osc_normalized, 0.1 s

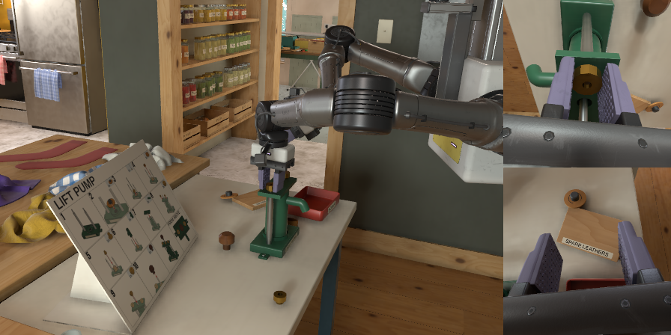R 494 -213 212, 75 -25 -62, -32 -95 0, 57. L 533 109 178, 0 0 -100, 90 -44 0, 27. Base. Camera 534 1226 617, 4 -94 -33, -100 -5 3

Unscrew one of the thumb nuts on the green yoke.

[0.000, 0.000, 0.000, 0.000, 0.000, 0.000, -0.22, 0.000, 0.000, 0.000, 0.000, 0.000, 0.356, 0.99, 0.000, 0.000, 0.000]
